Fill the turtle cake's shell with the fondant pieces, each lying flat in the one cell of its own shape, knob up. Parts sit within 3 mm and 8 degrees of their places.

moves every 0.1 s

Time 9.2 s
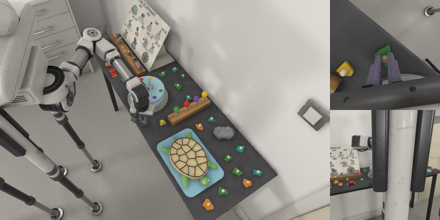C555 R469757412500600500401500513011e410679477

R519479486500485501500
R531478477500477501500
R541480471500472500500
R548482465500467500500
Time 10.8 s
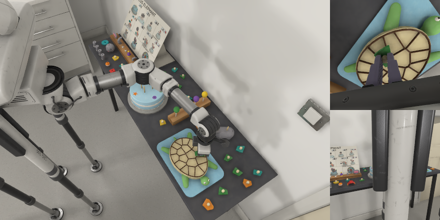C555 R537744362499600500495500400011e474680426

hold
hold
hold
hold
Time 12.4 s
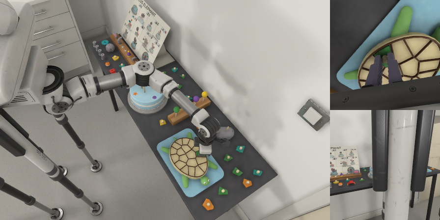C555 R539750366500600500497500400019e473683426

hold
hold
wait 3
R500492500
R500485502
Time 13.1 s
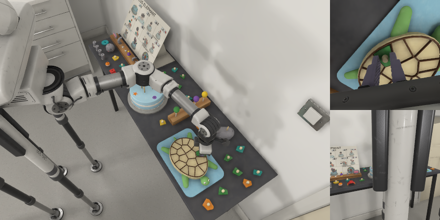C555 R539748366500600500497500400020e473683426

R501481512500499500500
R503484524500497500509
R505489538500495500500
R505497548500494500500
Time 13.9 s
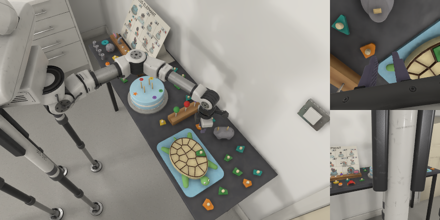C555 R542748398500600500510500401029e465681441

R502517534500496500500e491513511
R501513522e495510506
R501507510e497502503
R500503504e498500502
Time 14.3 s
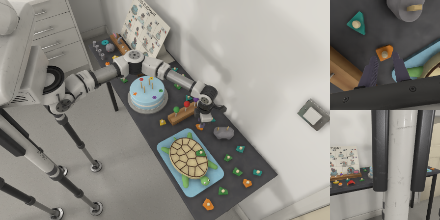C555 R543753406500600500513500401029e462685445

hold
hold
hold
R499509500
R498517500500500500492
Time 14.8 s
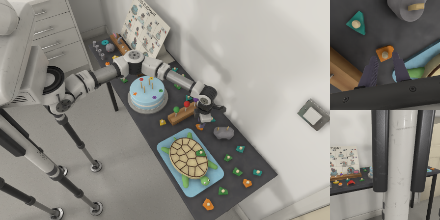C555 R542755406500600500513500401029e462685445

R498518500
R500511500
R500505501
R500502500
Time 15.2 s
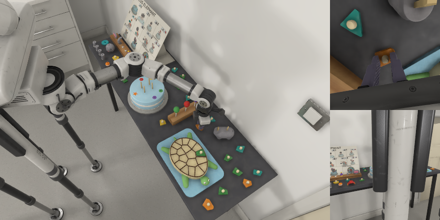C555 R542759406500600500513500401021e461688445

hold
R500500500500500500479
R500500500
hold
hold
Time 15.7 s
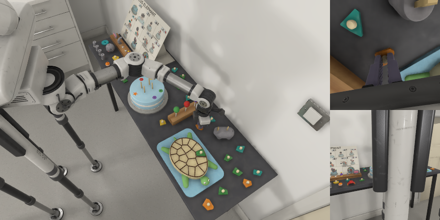C555 R542759406500600500513500401011e461688445

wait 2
R500495500
R500489499500501500500
R498484497500510500500
R496484494500522500500
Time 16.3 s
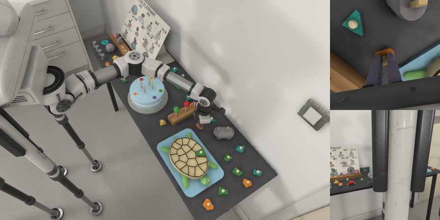C555 R542755406500600500508500400011e461686445

R494483490500533500500
R492483486500540500500
R490482483500544500500
R489483481500545500500
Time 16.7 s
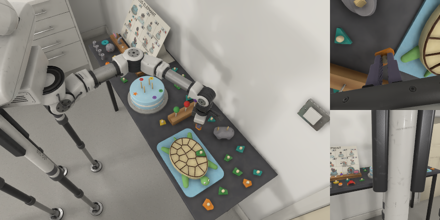C555 R539748401500600500457500410011e461681446

R488484479500546500500
R487486477500546500500
R486488477500546500500
R486490477500546500500
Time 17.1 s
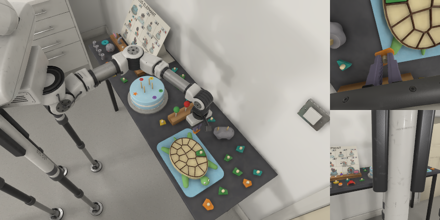C555 R534742392500600500411500454011e462678445

R486493476500546500500
R486496476499546500500
R487499477499547500500
R488502478500547500500
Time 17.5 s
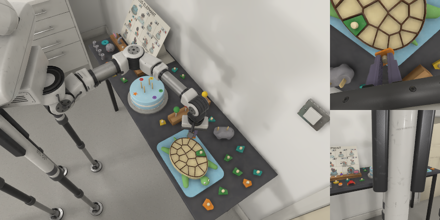C555 R528741382500600500401500517011e463676444

R488506479500546500500
R489508481500545500500
R491510485500542500500
R493511487500537500500e502508497
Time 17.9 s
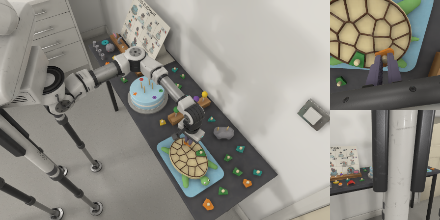C555 R524743375500600500430500571011e465677442

R495510491499528500500e502509497
R497507494499518500500e501507498
R499502498500509500500
hold
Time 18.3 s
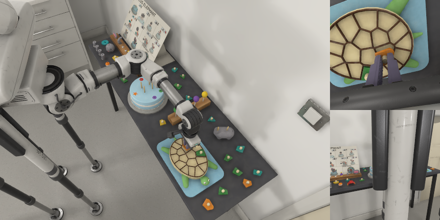C555 R522746372499600500454500589011e465680441

hold
hold
R500499500500500499500
hold
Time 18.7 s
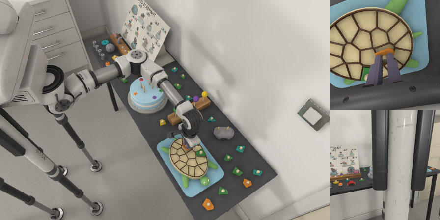C555 R522746372500600500454500589011e465680441

hold
R499506500
R498510499
R498512499
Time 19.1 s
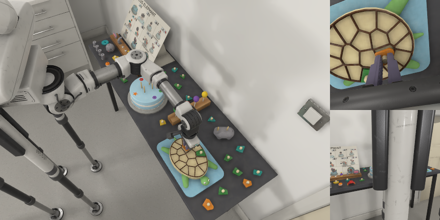C555 R522748372500600500454500589011e465681441

R499508500500500500510
R500505500500500500509
hold
hold
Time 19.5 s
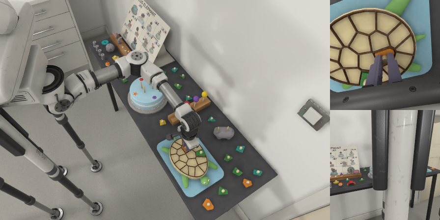C555 R522751372500600500454500589018e465682441

hold
hold
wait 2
R500492500
R499485502
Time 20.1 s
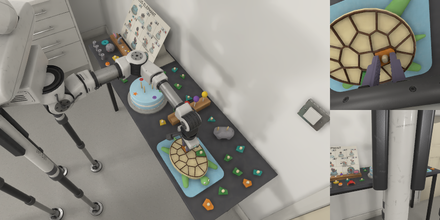C555 R522749372500600500454500589020e465681441

R494481508
R488483516501499499509
R481488526501498498500
R475494535501497497500
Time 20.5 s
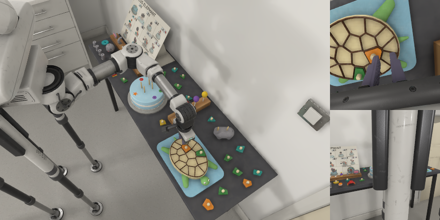C555 R516743379502600501452500588020e460677447

R470501543502497497500
R467506546502497497500
R466511547502497497500e455502536
R467514546502497497500e453504533
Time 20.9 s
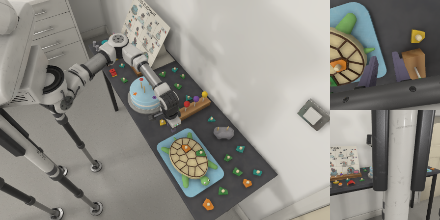C555 R503746398507600504449501586029e444676462

R471515542502497498500
R476514537502498498500
R483513527
R490510518501499499500
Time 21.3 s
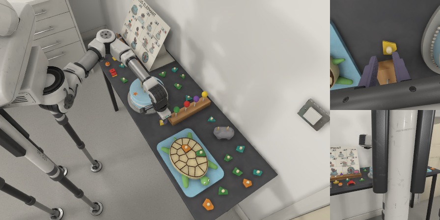C555 R494751411510599506447500585029e428677471

R496506509
hold
hold
hold
R500508500
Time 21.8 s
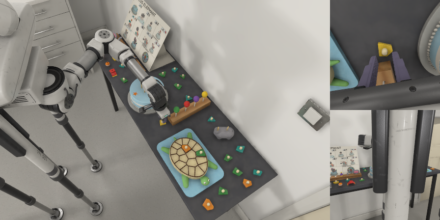C555 R493752413510599506446500584029e425678472

R499516500500500500492
R499517500
R499512500
hold
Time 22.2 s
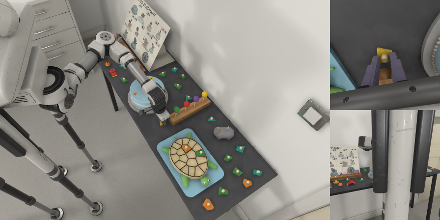C555 R493758413510599506446500584021e426680472

R500502500
hold
R500500500500500500479
hold
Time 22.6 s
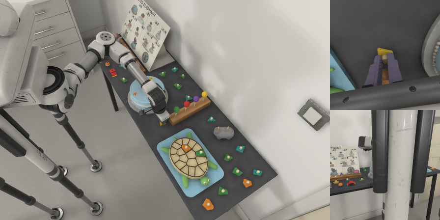C555 R493759413510599506446500584011e426681472

hold
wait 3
R500495500
R501489499500498500500e500498500
R504483492500489500500e509497496
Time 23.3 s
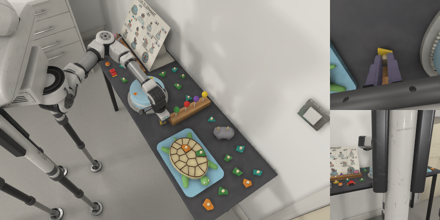C555 R493756412510599507444500583011e426680472

R507480482500479501500e521497491
R512477472500468501500e534496484
R516476466500461501500e540499479
R519477461500457500500
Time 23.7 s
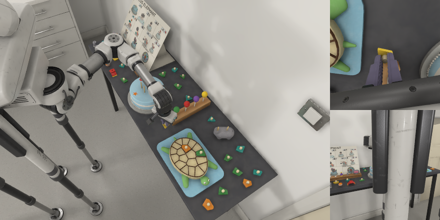C555 R499746401505599510413500550011e437679466

R520480458500455500500
R521485456500454500500
R522488456500454500500
R521495457500454500500
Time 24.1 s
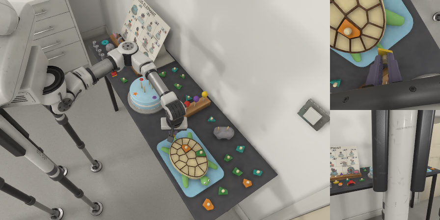C555 R507740383498599512401500488011e455678452

R520500460500455500500e532510463
R518508465500458500500e525513468
R515513471500463500500
R511514479500472500500
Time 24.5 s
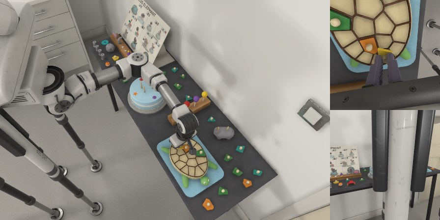C555 R514744370492599509422500437011e466682439

R507511486500482500500
R503507494500491499500
R501503498
hold
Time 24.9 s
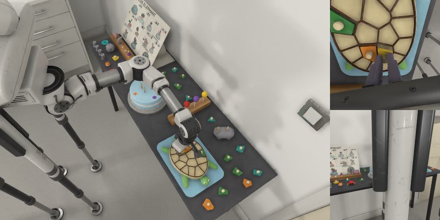C555 R515746367492599508430500428011e468684436

hold
R500505500500499500500
R501510500
R501511500
R501508499500500500510
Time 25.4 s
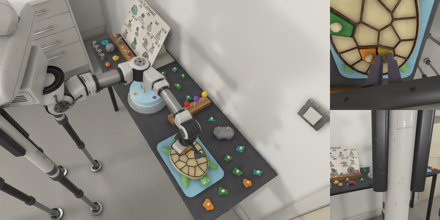C555 R516749367492599508431500428011e468686435

R500505499500500500509
R500502500
hold
hold
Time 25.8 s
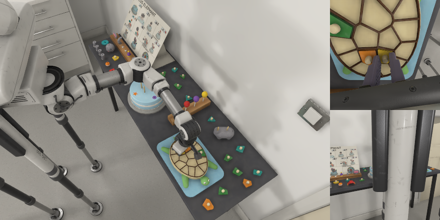C555 R516750367492599508431500428020e468686435

hold
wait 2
R500492500
R500484502500498500500
R499475514499489500500
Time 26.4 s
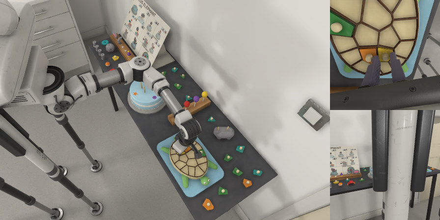C555 R516747367492599508432500427020e468685435

R499471529499478499509
R499467545499467499500
R498466554499460499500
R499467561499456498500e465491539
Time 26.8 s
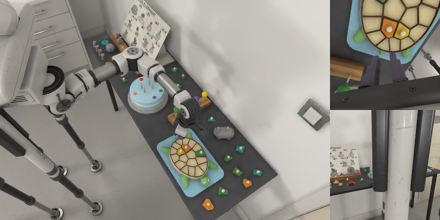C555 R515735383491600503466500406024e460680448

R499470565500455498500
R500475567500454498500
R502481569501454498500
R504487570501454498500
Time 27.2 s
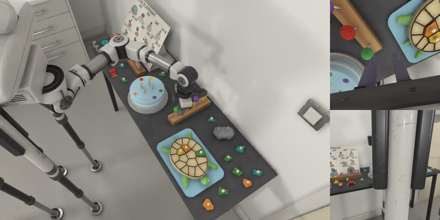C555 R515724410495600498530499405029e444676462

R506495570502454499500
R510508567502454499500
R513520563502454499500
R516535553502454499500e494519503
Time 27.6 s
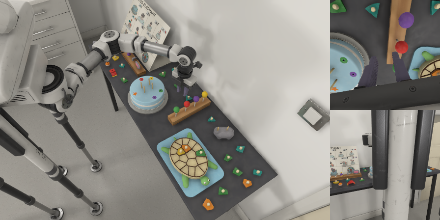C555 R518726437498600497581500442029e435676468

R520545544502455499500
R522552531502459500500
R521549522502464500500
R517540512502473500500
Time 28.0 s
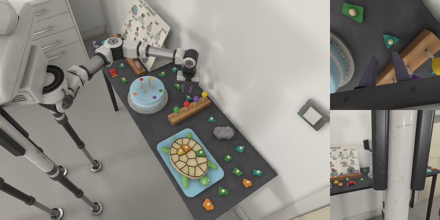C555 R526745452499600499600501497029e437685466

R512528506501482499500
R507515501501491499500
hold
hold
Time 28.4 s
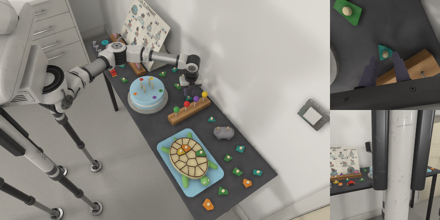C555 R529752453500600500599500514029e440689464

R500500499500501500500
hold
hold
R500509499
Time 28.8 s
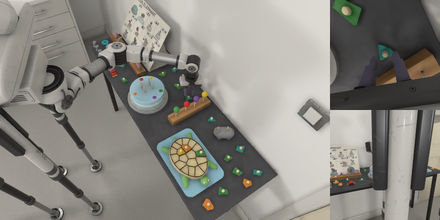C555 R529752453500600500599500513029e440689464

R500518499500500500492
R500519499
R500512500
R500505500
